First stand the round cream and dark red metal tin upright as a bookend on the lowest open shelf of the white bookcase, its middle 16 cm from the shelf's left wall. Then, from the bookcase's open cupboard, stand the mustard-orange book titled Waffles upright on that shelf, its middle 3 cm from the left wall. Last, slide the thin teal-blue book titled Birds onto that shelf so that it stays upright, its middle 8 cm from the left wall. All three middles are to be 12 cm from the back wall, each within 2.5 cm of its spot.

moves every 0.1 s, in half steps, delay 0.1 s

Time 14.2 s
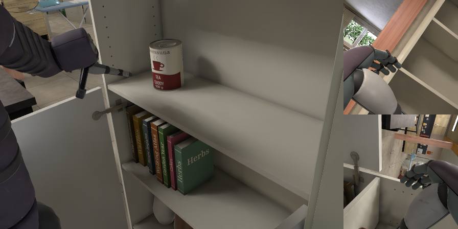C528 R448578462549552570418500557114t515475637i521609640m504609640r488610636l472611618e436516324 L378518455597504477477542412114t515524637i521391641m504391641r487390636l472389618e303520359

R500540497e500544500 L502540497e500544500
R500552497e499550502 L501552498e500552500
R501562498e496554505 L501562498e500556500
R501566498e495556506 L500566497e499556502
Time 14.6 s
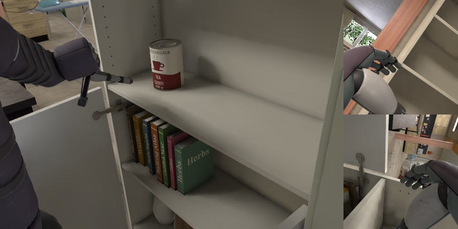C528 R448585462549552570418500557114t515475637i521609640m504609640r488610636l472611618e436524324 L378525455597504477478542412114t515524637i521391641m504391641r487390636l472389618e303527359

R501562498e498556503 L500562497e500556500
R500558497e500556503 L500558497e500556500
R500554497e502556501 L500554497e500556500
R500554497e502556501 L502554497e500556500
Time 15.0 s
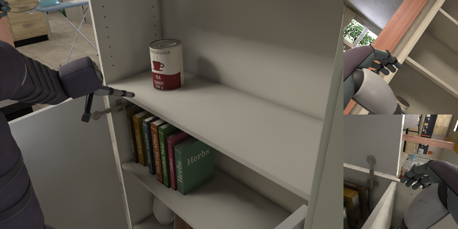C528 R448595462549552570418500557114t515475637i521609640m504609640r488610636l472611618e435532324 L378535455597504477478542412114t515524637i521391641m504391641r487390636l472389618e303536359

R501552498e500556500 L501552498e500556500
R501556498e499556502 L502554497e500556500
R501554498e500556500 L500554497e500556500
R500556497e499556502 L500556497e500556500
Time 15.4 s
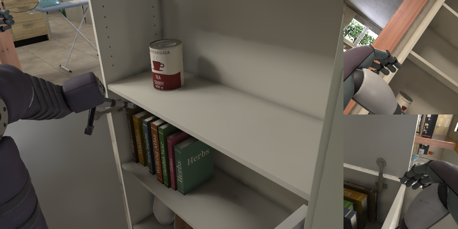C528 R448604462549552570418500557114t515475637i521609640m504609640r488610636l472611618e435541324 L378544455597504477477542412114t515524637i521391641m504391641r487390636l472389618e303545359

R500554497e500556500 L500554497e500556500
R500552497e500556500 L501552498e500556500
R501554498e500556500 L501554498e500556500
R501552498e500556500 L501552498e500556500
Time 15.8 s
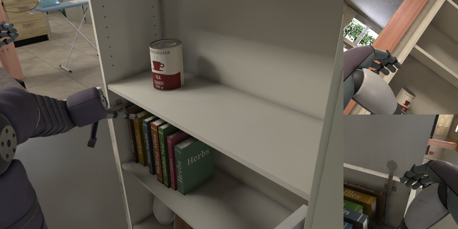C528 R448613462549552570418500557114t515475637i521609640m504609640r488610636l472611618e435550324 L378553455597504477477542412114t515524637i521391641m504391641r487390636l472389618e303554359

R501554498e502556501 L500554497e500556500
R500554497e502556501 L500554497e500556500
R500554497e502556501 L500554497e500556500
R500554497e499556502 L500554497e500556500
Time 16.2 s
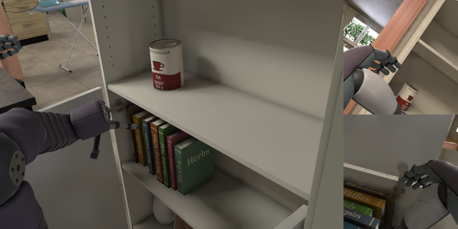C528 R448622462549552570418499557114t515475637i521609640m504609640r488610636l472611618e436559324 L378562455597504477477542412114t515524637i521391641m504391641r487390636l472389618e303563359

R500552500e500556500 L501552498e500556500
R501554498e499556502 L501554498e500556500
R501554498e500556500 L501554498e500556500
R500556497e500556500 L500554497e500556500
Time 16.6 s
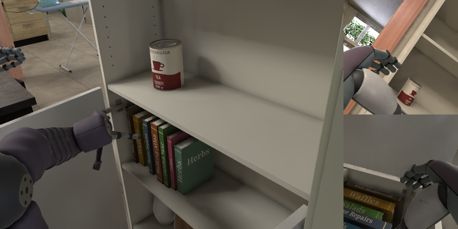C528 R448630462549552570418500557114t515475637i521609640m504609640r488610636l472611618e435568324 L378571455597504477477542412114t515524637i521391641m504391641r487390636l472389618e303572359

R500554497e500556500 L500554497e501556498
R500548497e501556498 L500548497e501556498
R501540498e504556495 L500542497e501554498
R501530498e504546495 L501530498e501544498
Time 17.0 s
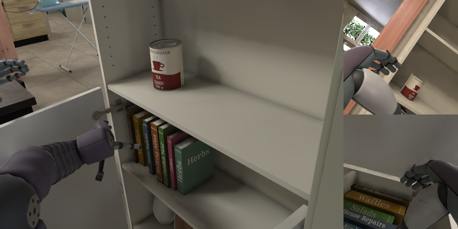C528 R448639462549552570418500557114t515475637i521609640m504609640r488610636l472611618e436577324 L378579455597504477478542412114t515524637i521391641m504391641r487390636l472389618e303581359

R501518498e502528497 L502518497e501528498
Re500512500
hold
hold
